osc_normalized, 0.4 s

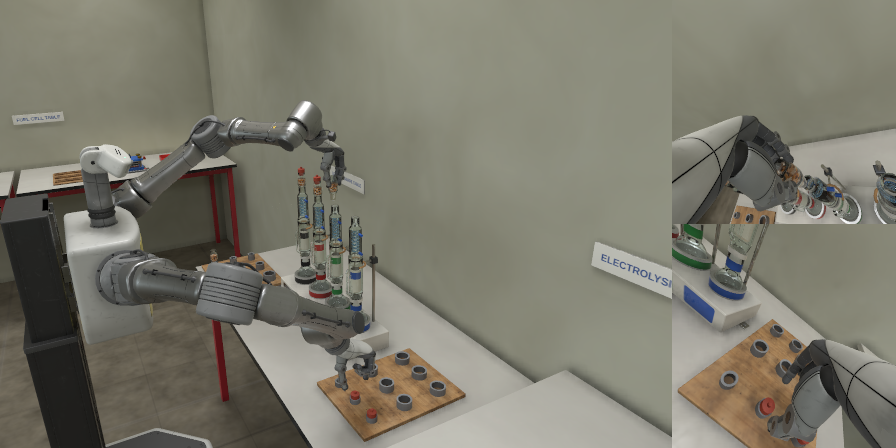R 556 -440 81, 0 1 -100, 99 10 0, 32, tips 13 17 134, 16 84 136, 6 47 80, -11 44 71. L 698 -63 499, -1 0 -100, -87 -48 1, 22, tips 15 -31 134, 26 -69 135, 7 -69 135, -11 -47 60. Base. Camera 12 -1412 924, 43 83 -35, 89 -46 -2

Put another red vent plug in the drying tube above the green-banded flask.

[-0.001, -0.008, -0.093, 0.000, 0.000, 0.000, 0.38, 0.000, 0.000, 0.000, 0.000, 0.000, 0.000, 0.000, 0.000, 0.000, 0.000, 0.000, 0.000, 0.027, -0.024, -0.041, -0.004, 0.006, -0.009, 0.86, 0.000, 0.000, 0.000, 0.000, 0.000, 0.000, -0.004, 0.007, -0.006, 0.000, 0.000, 0.000, 0.000, 0.000, 0.000]
